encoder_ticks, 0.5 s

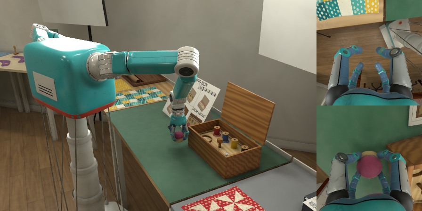R joints 75 79 -119 116 -110 41 -36, 324 -402 79, 1 0 -100, 10 -99 0, 51, tips 0 -31 123, 32 0 123, 0 33 123, -33 0 123. L joints 66 88 -84 129 -98 67 -18, 334 361 198, 1 -1 -100, 27 -96 1, 45, tips 0 29 123, 29 0 123, 0 -29 123, -30 0 123. Torso joints 561. Base. Camera -690 -1235 825, 66 63 -40, 68 -73 -3
2896,2943,698,3372,798,2520,1634,51,0,-31,123,32,0,123,0,33,123,-33,0,123,2803,3049,1088,3513,937,2806,1844,45,0,29,123,29,0,123,0,-29,123,-30,0,123,561,0,0,2048

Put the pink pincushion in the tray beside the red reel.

2985,3064,767,3341,1012,2639,1809,36,0,-15,117,9,0,114,0,9,113,-10,0,114,2804,3049,1089,3513,938,2807,1843,46,0,30,123,30,0,123,0,-29,123,-30,0,123,561,0,0,2048
